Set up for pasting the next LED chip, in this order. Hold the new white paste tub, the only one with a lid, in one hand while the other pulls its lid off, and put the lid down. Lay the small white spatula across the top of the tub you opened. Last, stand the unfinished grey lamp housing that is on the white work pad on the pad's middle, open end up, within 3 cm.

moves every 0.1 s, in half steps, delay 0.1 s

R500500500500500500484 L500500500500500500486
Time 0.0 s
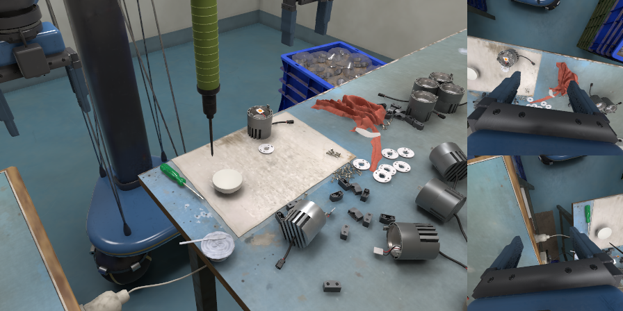C539 R429577365500600500579500561094e395542434 L538577446500600500579500561094e489542505

R507498504498496492500 L496500495498500499500
R518498508493488480500 L489500487495502497500
R525498512490480469500 L478502474491504495500
R531496518488476461500 L469502462488506493500
R535494520488474456500 L461502451484508491500
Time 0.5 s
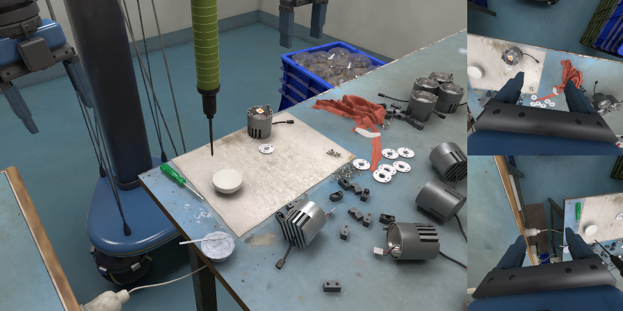C539 R433577367517598496571490570078e392545437 L535578442503600496581501559080e487543505

R538494519486472455500 L455504442480508491500
R538494519486472455500 L450504437478510490500
R538492522487474454500 L451504436479510488500
R537492521487474454500 L451504436479510488500
R536492522486472455500 L451504436478510490500
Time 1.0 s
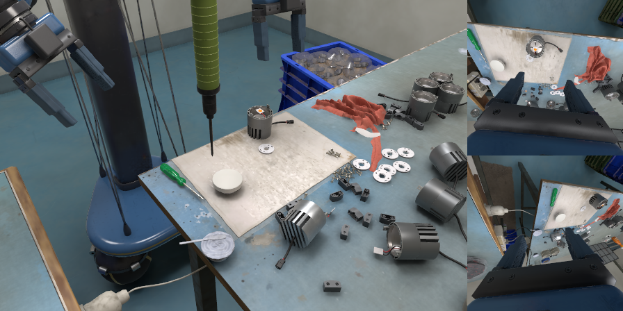C539 R444575373558581494543475587078e385550448 L522579425512597477586502552080e480545506

R536490522486472455500 L451504436478510490500
R533488523486474455500 L450504437478510490500
R533488523486474455500 L450502437478510490500
R534490526489472455500 L451502436477510487500
R534488526489472455500 L451502436477510487500
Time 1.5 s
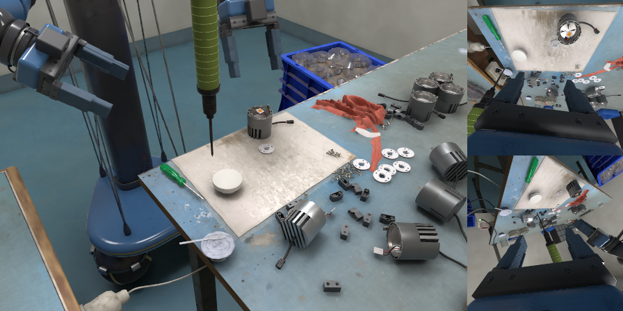C539 R453572379587550505508476597078e381552453 L509580407518588457590502543080e473547506

R529488526486472455500 L449502436478510490500
R529488526486472455500 L453502441480508491500
R528488527486472455500 L460502450483508490500
R524488523486476460500 L470500460486506492500
R519490520489480466500 L479500472490504497500
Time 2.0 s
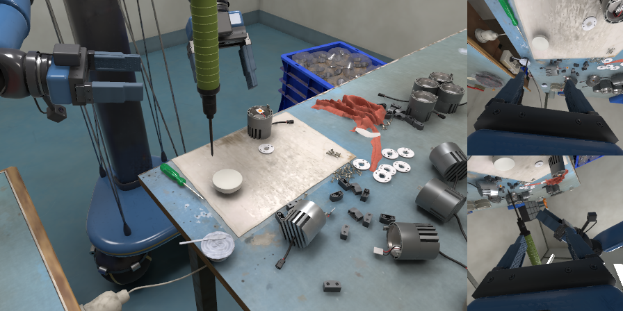C539 R461570386596512526475492596078e383550448 L496581391522577440594500535080e468547504

R513492514494486478500 L487500486494504499500
R505496507 L495500497
hold
R499500502500500500500
hold
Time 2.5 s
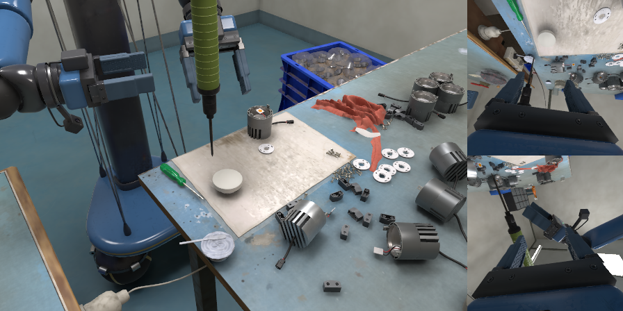C539 R464568389594500534466500594078e385548443 L494581388522574437594500533080e467547504

hold
R500504500 L500504500
R500516500e500516500 L500516500e500516500
R500530500e500534500 L500532500e500534500
R500544500e500542500 L500544500e500542500
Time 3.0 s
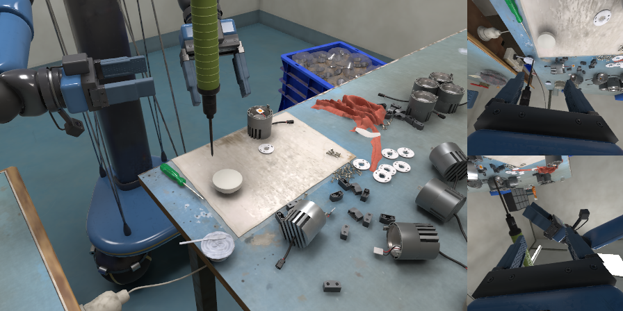C539 R463571389594500534466500594078e385549443 L494584388522574437594500533080e467548504

R500550500e501540498 L500548500e500542500
R500548500e501540498 L500548500e500542500
R500542500e500540500 L500544500e500540500
R500538500e500540500 L500538500e500540500
R500536500e499542502 L500536500e500540500
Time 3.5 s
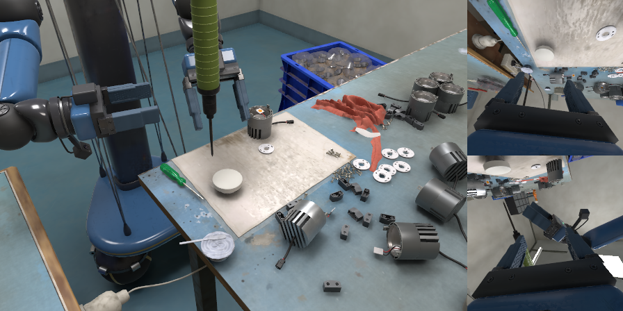C539 R464584389594500534466500594078e385561442 L494596388522574437594500533080e467559504

R500538500e499542502 L500538500e500542500
R499538502e499542502 L500538500e500542500
R500530500e500542504 L500528500e500540500
R500514500e498526503 L500512500e500526500
hold
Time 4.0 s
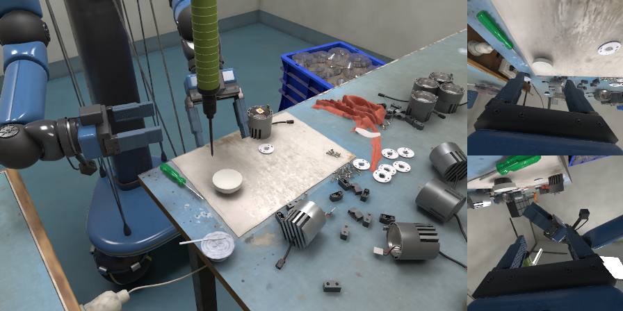C539 R464593389594500534466500594078e385572443 L494606388522574437594500533080e467571504

hold
hold
hold
L500512491
L501524478500498500500
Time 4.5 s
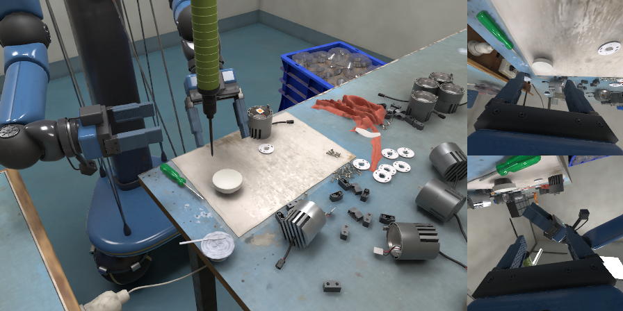C539 R463593389594500534466500594078e385573443 L494606388522574437594500533080e467572504

L503534467
L503538463
L503536467
L506528473
L507524479
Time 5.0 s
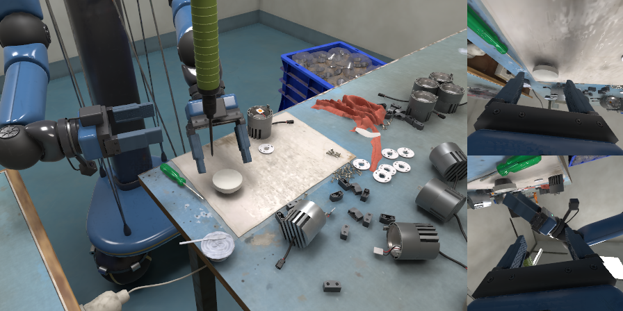C539 R464593389594500534466500594078e385573443 L495615379523574437594500534080e468568496

L505520482
L502512492
hold
hold
L500500500500500500468
L500500500
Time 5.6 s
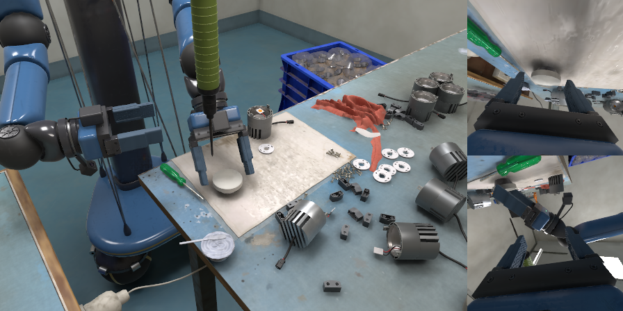C539 R464593389594500534466500594078e385573443 L496619376523574437594500534080e469565491

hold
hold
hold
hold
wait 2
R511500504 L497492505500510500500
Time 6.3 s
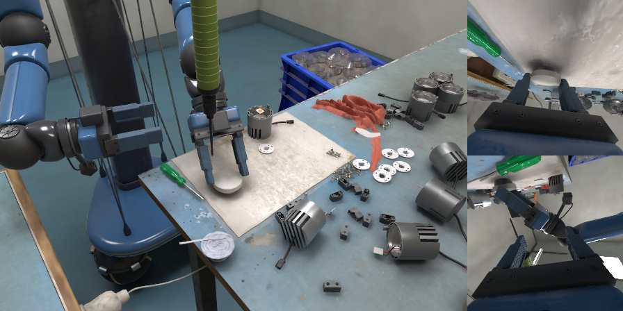C539 R464593389594500534466500594078e385573443 L496619376523574437594500534057e469565491

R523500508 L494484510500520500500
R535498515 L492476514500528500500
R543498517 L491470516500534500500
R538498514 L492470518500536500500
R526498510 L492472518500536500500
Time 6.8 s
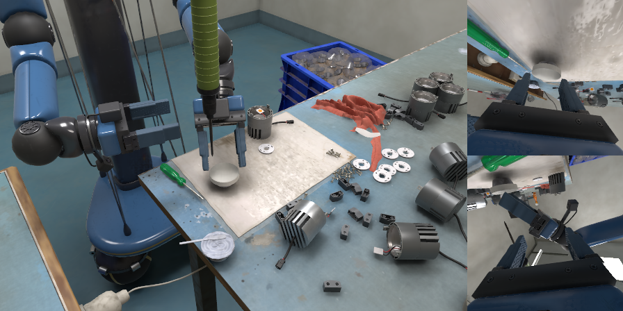C539 R472593392594500534466500594078e387573444 L494613379507574434599500511058e471567496

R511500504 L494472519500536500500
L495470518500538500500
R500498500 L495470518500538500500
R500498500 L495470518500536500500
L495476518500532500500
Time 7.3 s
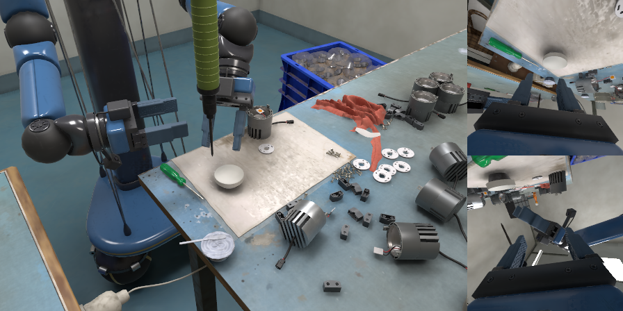C539 R474593393594500534466500594078e388573444 L492605385484574435597500476048e475568498

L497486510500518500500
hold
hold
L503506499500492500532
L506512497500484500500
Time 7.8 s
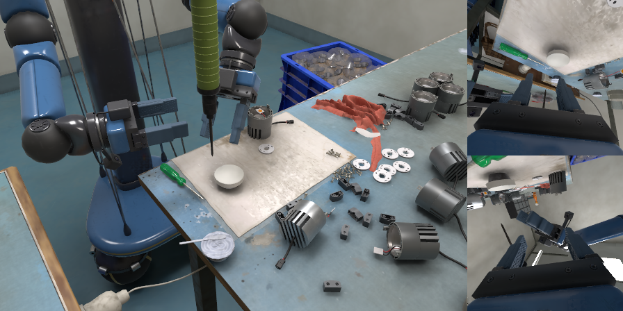C539 R474593393594500534466500594078e388573444 L492603386477574437594500466048e477567498

L509520496500476500500
L511526497500468500500
L512528495500466500500
L513524493500468500500
L511526493500474500500
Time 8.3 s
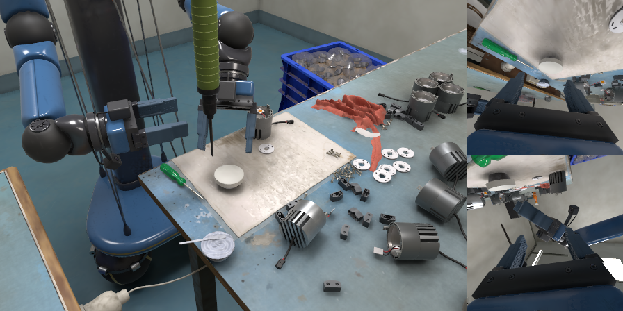C539 R474593393594500534466500594078e388573444 L495609385494574433600500491080e474569500

L508526491500482500500
L504526484500490500500
L502526480
L500522479
L498518483
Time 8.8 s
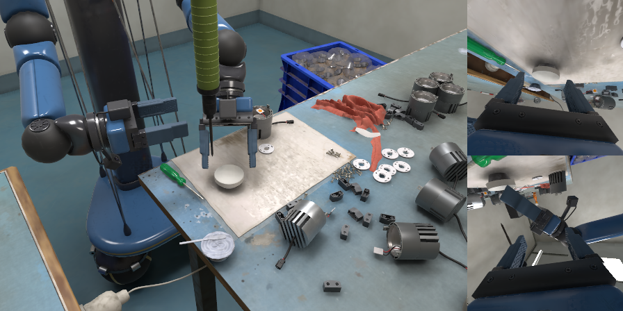C539 R474593393594500534466500594078e388573444 L496617381502574433600500503080e473568497

L499510490
hold
hold
L501500503500500500466
hold
hold
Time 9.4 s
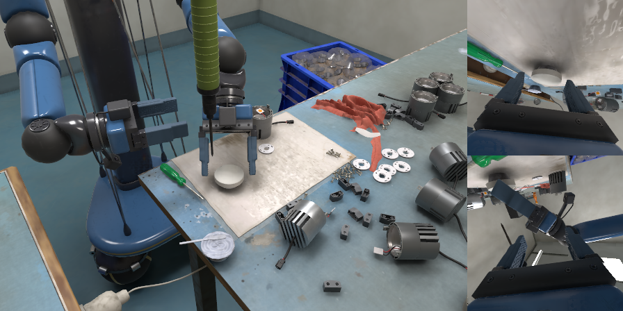C539 R474593393594500534466500594078e388573444 L496619379502574433600500503080e473566495

L500498500
hold
hold
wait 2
L497484501500510500500
L495466504500518500500
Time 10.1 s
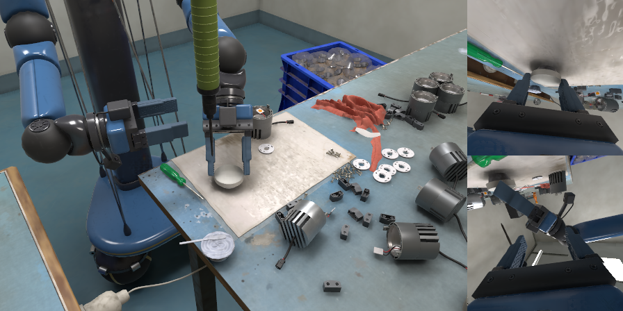C539 R474593393594500534466500594078e388573444 L496619379502574433600500503057e473566495

L494454510500526500500
L492452518500532500500
L491452525500536500500
L489456528498538499500
L489462528498536499500
